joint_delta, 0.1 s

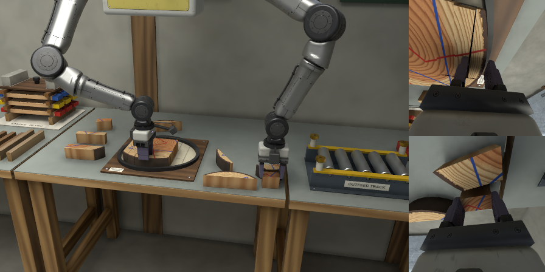R joints -53 56 -45 91 -30 -24 90, -153 -423 851, 0 0 -100, 6 -100 0, 54. L joints -34 17 -71 94 -29 -69 -11, -121 21 866, 0 0 -100, -100 1 0, 35. Torso joints 631. Base. Camera -1248 -352 1454, 91 13 -40, 15 -99 2

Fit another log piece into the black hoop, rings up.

R494506503509500497502492 L498501500507501496498501 B500500500
